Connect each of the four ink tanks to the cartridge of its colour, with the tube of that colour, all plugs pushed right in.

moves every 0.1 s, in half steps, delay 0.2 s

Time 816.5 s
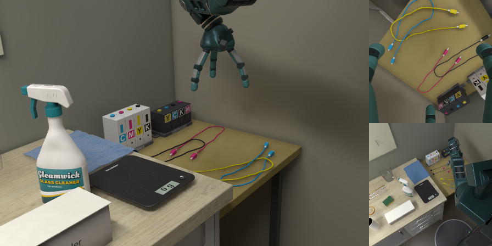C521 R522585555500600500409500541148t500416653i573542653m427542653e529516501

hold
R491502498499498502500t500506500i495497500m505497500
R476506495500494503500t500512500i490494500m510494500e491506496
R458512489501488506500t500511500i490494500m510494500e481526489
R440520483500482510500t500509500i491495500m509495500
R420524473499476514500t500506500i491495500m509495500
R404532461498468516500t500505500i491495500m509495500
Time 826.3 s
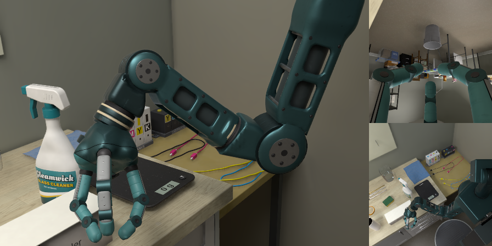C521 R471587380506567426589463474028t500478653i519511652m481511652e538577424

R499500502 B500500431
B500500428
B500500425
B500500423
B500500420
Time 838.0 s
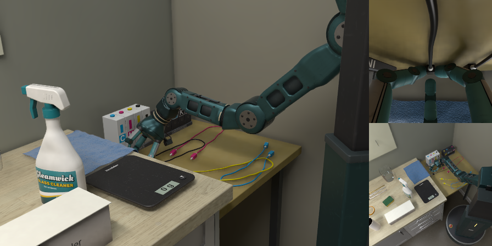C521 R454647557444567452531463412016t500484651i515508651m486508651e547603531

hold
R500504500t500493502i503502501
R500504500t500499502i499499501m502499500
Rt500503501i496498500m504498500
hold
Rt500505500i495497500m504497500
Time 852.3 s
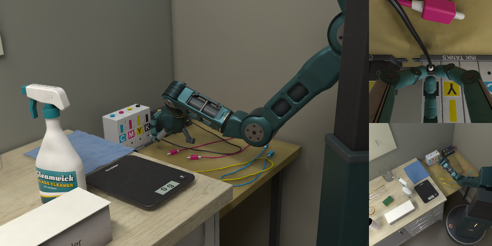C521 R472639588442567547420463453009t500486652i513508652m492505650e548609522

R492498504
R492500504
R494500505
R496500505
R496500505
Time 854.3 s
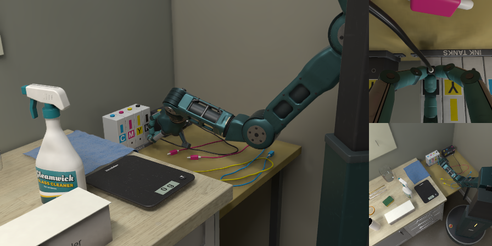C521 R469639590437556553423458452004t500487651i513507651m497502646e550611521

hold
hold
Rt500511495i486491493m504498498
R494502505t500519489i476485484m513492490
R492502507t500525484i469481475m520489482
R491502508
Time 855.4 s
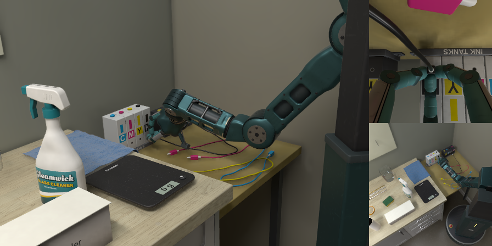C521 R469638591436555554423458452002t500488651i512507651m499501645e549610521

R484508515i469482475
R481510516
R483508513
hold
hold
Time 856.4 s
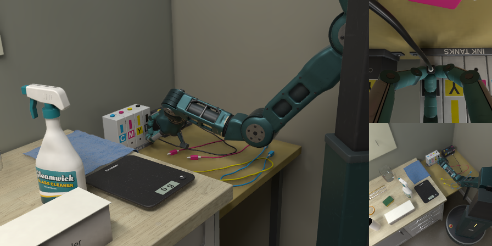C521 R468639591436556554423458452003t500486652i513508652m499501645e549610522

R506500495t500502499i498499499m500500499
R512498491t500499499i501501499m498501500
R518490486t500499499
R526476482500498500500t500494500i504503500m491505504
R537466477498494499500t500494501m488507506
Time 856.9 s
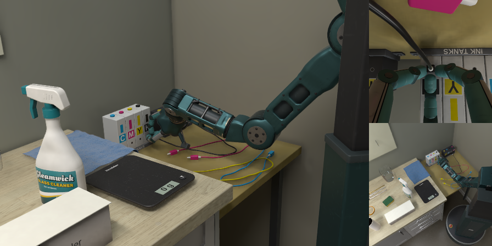C521 R470638590436555554423458452007t500484651i514508651m497502644e551612520

R553464472498482496500i504502501m488507506
R569468464496470495500t500498501i502501501m491505504
R582478456496460495500m494503503
R589486454496452492500
R592494453497448490500
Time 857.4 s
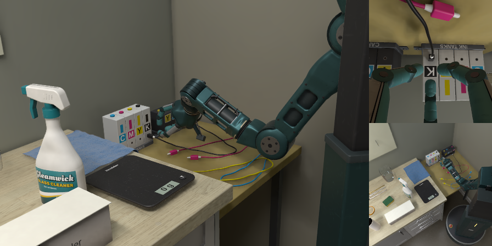C521 R483630581430558541431459441025t500478652i519511652m484509651e564620516

R589502454497450490500
R579510457499456492500
R566516462500464493500
R548522468499474494500
R534524478498484496500
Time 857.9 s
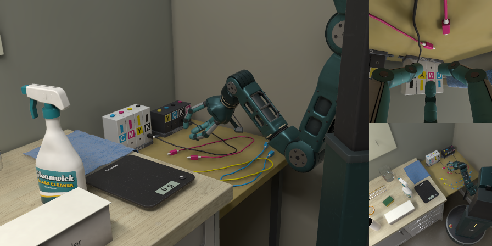C521 R506630568424565508459462417027t500478652i519511652m481511653e582626511

R518524486500490497500
R508520493
R500514497
R498510499
hold
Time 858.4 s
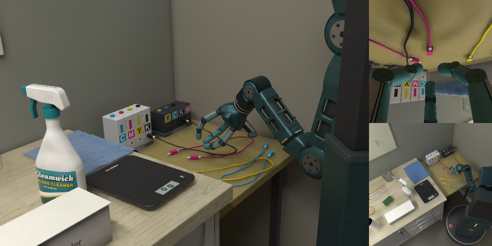C521 R513636563426567499468463413027t500478652i519511652m481511653e587627507

R500502500
hold
hold
R490504500
R480508500
R470516503
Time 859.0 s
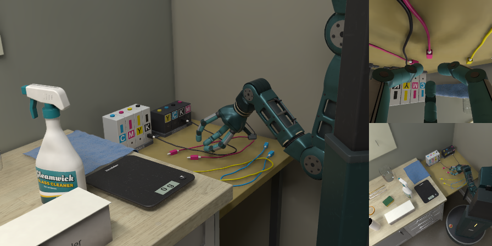C521 R513637563426567499468463413027t500478652i519511652m481511653e587627507

R468526503t500502500i499499500m501500500
R474530501t500503499i496498498m504497498
R484530501t500501500i499499500m501500500
R492526501
R497518500
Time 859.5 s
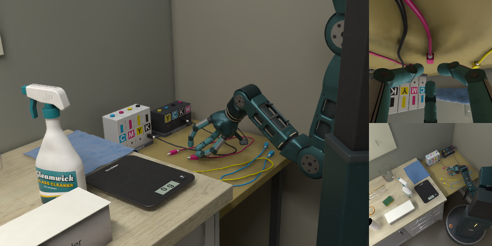C521 R505643564426567499468463413023t500480652i517510652m483510652e585627507

R500512500
R500508500t500502500i498499500m502499500
Rt500504501i496498500m504498500
hold
Rt500503501i496498500m504498500
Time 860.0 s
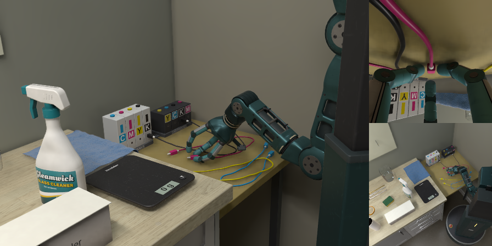C521 R505646564425567499468463413022t500482652i517510652m483510652e586627507

Rt500504500i496498500m504497500
Rt500501499i498499499m502499499
Rt500504497i494496496m506497496
Rt500507496i489494494m509495494
Ri491495495
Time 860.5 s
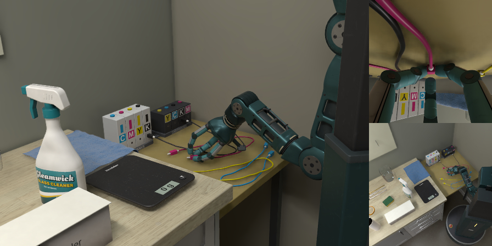C521 R505647564425567499468463413012t500486652i514508653m489507652e586627507

R500496500t500503499i495497498m501500500
R500488500t500502499i497498498m496502502
R500474503
R503464510
R504450525500504500500
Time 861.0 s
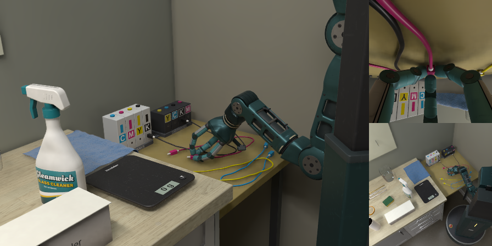C521 R505645564426567499468463413008t500486652i513508652m493504649e585627507

R505440544501512498500
R510436567502522497500
R513440587505532496500
R515454598506538495500
R513468604508540496500
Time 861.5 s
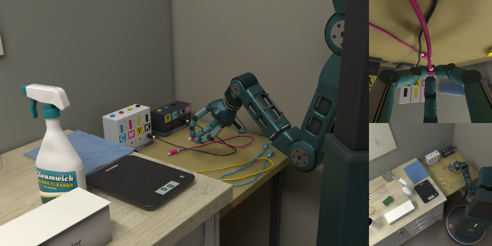C521 R507631576427568509457465417010t500486651i513508652m491505649e576623518

R512484608511540496500
R509500609514540495500t500504499i495497498m501499500
R508516608514538495500t500505498i494496497m503499499
R504528605515534496500t500506497i492495496m504498498
R498536590514528495500t500506497i491494496m504498498
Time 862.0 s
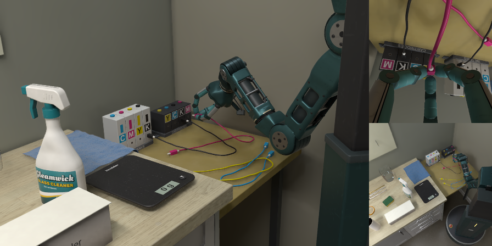C521 R510626606439568540428474436009t500486652i513508652m492505650e568616530

R493540574511520496500t500507497i490494495m504498498
R490538554508512499500m503498498
R489534539i490494494
R487526525503502500500t500508496i490494494
R489518514
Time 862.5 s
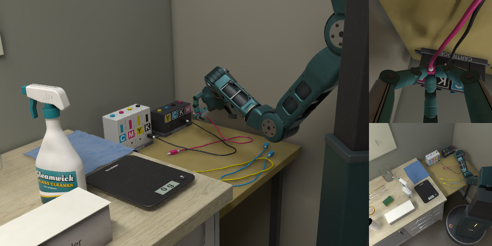C521 R509635627450565557416481449005t500487652i513507652m496502647e563611536

R491510508t500506497i492495496m499501501
R494506505t500505498i494496497m497502502
Ri494496497
Rt500504498i494497497
Rt500503499i495497498m498501502
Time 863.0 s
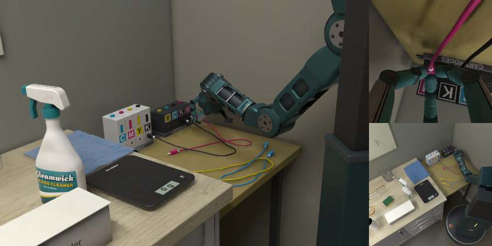C521 R507638631451565558416482449006t500486652i513507652m495503648e562609538

hold
R500502500
R496502502498502499500t500504499
R494502505
R494500505498500499500
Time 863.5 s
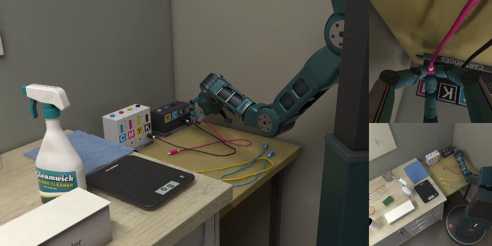C521 R507639631451565558416482449009t500486652i513508652m492504650e561609538

R494500505
R494500505t500505498m501499500
R494500505
R492500507
R491500506502500501500
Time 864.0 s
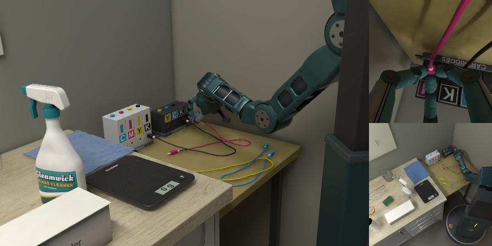C521 R505639632452566557416482450008t500486653i513508652m493504650e560607540

R492500504507498508500t500505498i493496497m501499499
R492502504510496513500t500507497i492495496m502499498
R494502505513496517500i491495496m503498498
R494502505513496517500t500508496i489494495m504498498
Rt500509496i488493494m504498498
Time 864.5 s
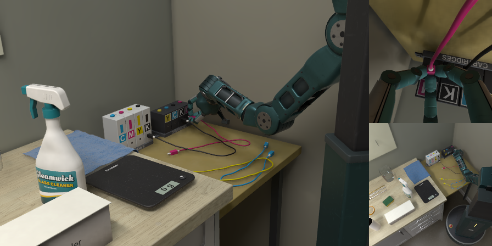C521 R504639633446559560418479447006t500487652i513507652m495503649e562610538

R492502504504500505500t500510495i487493493m504498497
hold
hold
Rt500513494i484491491m506497496
R492502507t500521488i474485482m515491488
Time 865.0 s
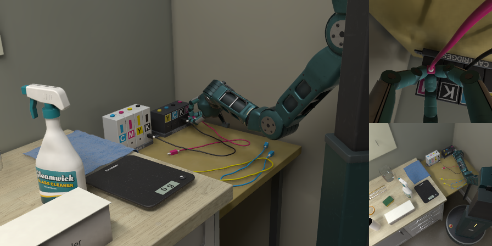C521 R504639633443554561420477445004t500487652i513507652m497502647e564611537

R490502507t500527483i467481474m522487481
R487504510t500527482i467481473
R486506512m521488481
R484506511m521488481
R482508514
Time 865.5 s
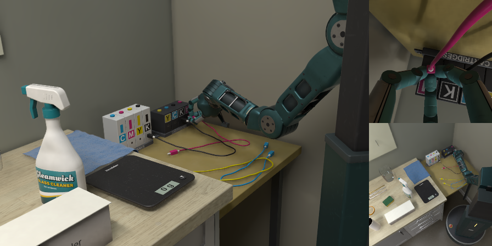C521 R504639633443554561420477445002t500488652i512507652m499501646e563610537

R481508516
R480508517
R477508518
hold
hold
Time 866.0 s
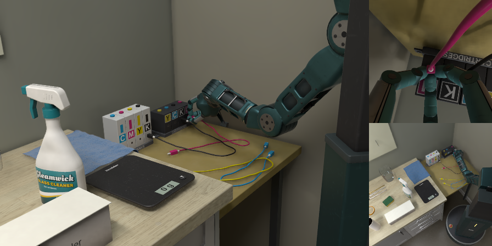C521 R503639634443554561420477445001t500488652i512507651m499501646e563610538

R492506507t500526483i468481474m520488483
R499502502500500500500t500519488i475486482m513493490
R501502498t500504497i491495495m497502501
R502502497t500494501i503502501m486508506
R505500496t500492501i505503501m483510507
R509500494t500495501m487508506
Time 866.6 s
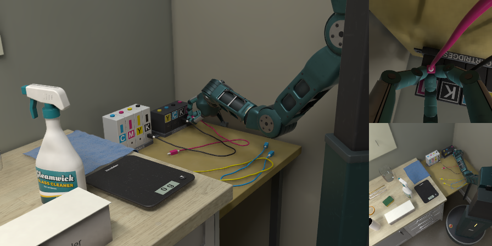C521 R503639634442555561420477445002t500487652i512507652m499501646e563610538

R512496491t500496500i506504500m490506503
R512488487498500499500i506503500m492505502
R513472480494494498500t500497500i507504501
R510458473490488497500t500498500i506503501m499501500
R500456460482478494500i502501500
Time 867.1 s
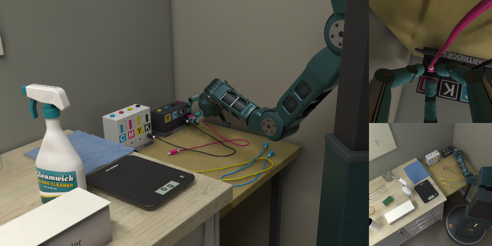C521 R506637631443556560420477445026t500479652i518511652m481511653e565612536

R490462446478468493500i499499500
R483470435478458493500i497498500
R478478429478454493500
R476486428481452496500
R477492426484450498500
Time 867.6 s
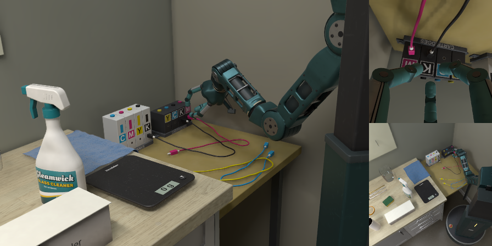C521 R504627617433567532436470429029t500478652i520512653m480511653e566611538

R479500427487448498500
R481504429490448500500
R484510431493448502500
R487516433496450505500
R490520443499454504500
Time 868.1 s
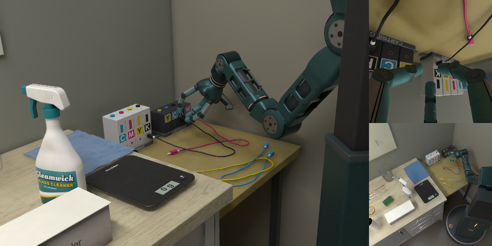C521 R498627595429570490474461412028t500478652i519511653m480511653e567612538

R492524454501460506500
R493526465501470506500
R495526474502478504500
R494524481502484504500
R494520488502490504500
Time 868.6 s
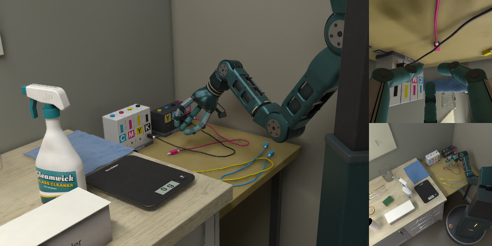C521 R495632582434567466507461408028t500478652i519511653m480511653e569614536

R496514495502494501500
R498508496
R498504499
R500502500
hold
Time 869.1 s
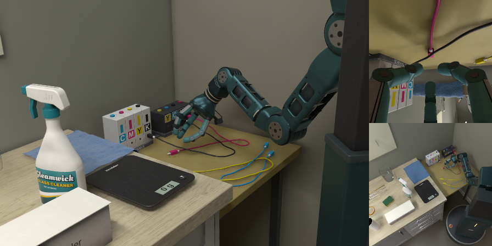C521 R494636579436567461516463409028t500478652i519511653m480511653e569615535

hold
R494498495
R484498491
R475500484
R465502479
R459506475
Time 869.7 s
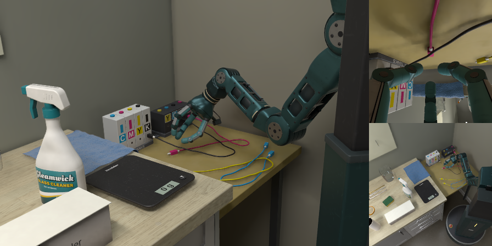C521 R491636577436567462516463409028t500478652i519511653m480511653e568615534

R457514473500498500500
R475530484
R497542498t500502500i499499500m502499500
R512536507t500503499i495497498m505497498
R519522511t500502500i499499500m502499500
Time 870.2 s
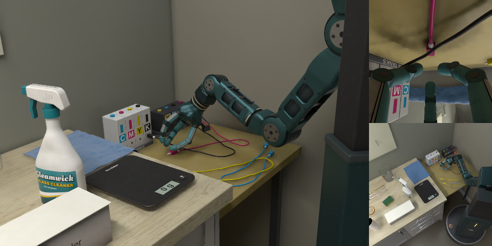C521 R483641572437567461517463409028t500478652i519511653m480511653e565614532

R517514510
R514510508
R509506504t500499501
R508504503
hold
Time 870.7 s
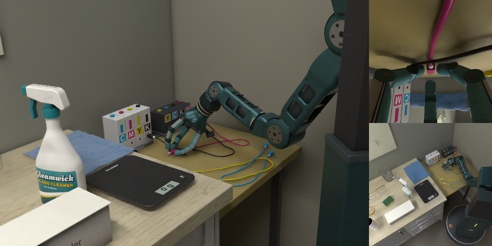C521 R487646575436567461517463409023t500481652i517510653m482510653e568616531

hold
Rt500497501
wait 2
R502504501t500496501
R503506502t500501501i497498500m503498500
Rt500504501i495497500m505497500
hold
Rt500505500i495497499m505497499
Rt500502499i496498498m504498498
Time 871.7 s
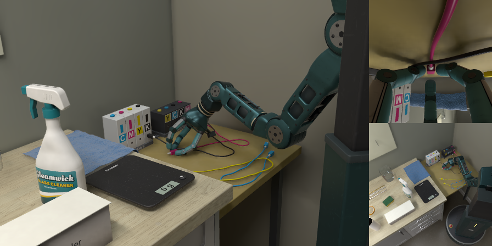C521 R488646575436567461517463409016t500484652i515508653m485508653e568616531

Rt500506497i491495496m508495496
Rt500510495i486492493m511493494
Ri486492492m511494494
R500500500m507496496
R500496500
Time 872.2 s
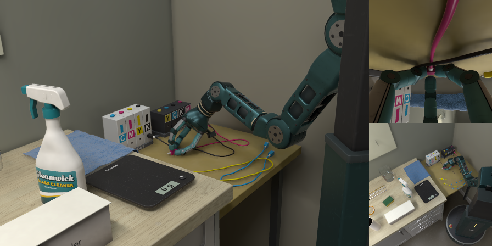C521 R488647575436567461517463409005t500487652i513507653m495503649e568616531

R500490500500502500500m504498498
R500478497500508500500t500507497i491495495m500500501
R498474493500514500500m500500501
R492480484500524500500m501500500
R484490478500532500500i490494495
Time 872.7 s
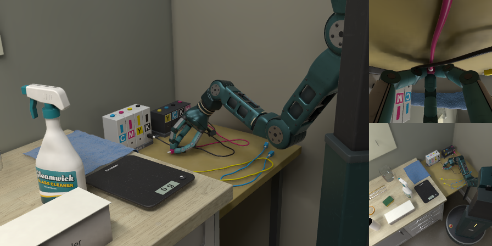C521 R488644575435567464513463408005t500486652i513507652m497502648e568616530

R473490483501540498500
R462486491501548498500
R459486495500550500500
R459484495500550500500
R461484496500552500500
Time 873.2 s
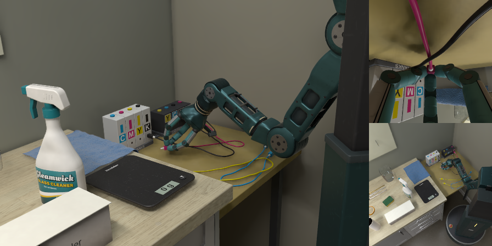C521 R481640572427568489480463409005t500486652i513507653m496502649e566619522

R459488495498552499500
R456490495498550499500
R456492495498548499500t500509496i489494494m502499498
R460496497500544500500t500508497i490494495m501499499
R464498498500540500500
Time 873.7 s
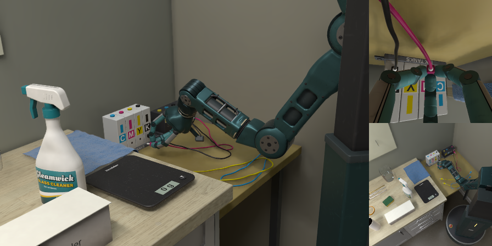C521 R471637571429568520444463426005t500486652i513507653m496502649e556615518

R470502500501532498500
R474504501501524498500
R480506503500516500500
R486508505497510500500
R492506504497506500500
